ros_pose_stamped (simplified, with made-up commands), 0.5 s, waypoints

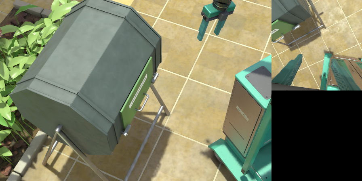R 514 240 455, 3 20 -98, -4 -98 -20, 78. Camera -316 1002 1822, 47 -22 -85, -51 -86 -6
pose: {position: {x: 0.5142, y: 0.2400, z: 0.4552}, orientation: {x: -0.995, y: 0.019, z: -0.013, w: 0.101}}
gripper: {position: 0.0780}

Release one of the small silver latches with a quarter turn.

pose: {position: {x: 0.5184, y: 0.3546, z: 0.3888}, orientation: {x: -0.965, y: 0.044, z: -0.038, w: 0.256}}
gripper: {position: 0.0480}
